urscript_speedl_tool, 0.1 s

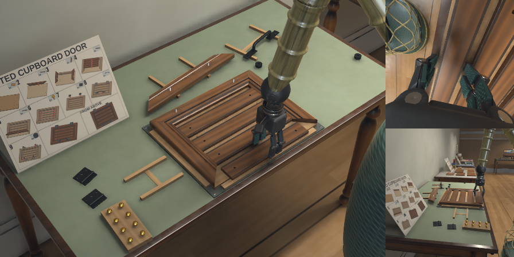R 248 1311 1255, 0 100 0, -61 -1 79, 62. Base. Camera 1361, 1 70 71, 100 -1 0

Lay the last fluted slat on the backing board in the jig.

speedl(in_tool([0.000, -0.074, -0.020, 0.00, 0.00, 0.00]), a=5)
rq_move(204)
set_base([0.000, 0.000, 0.00])
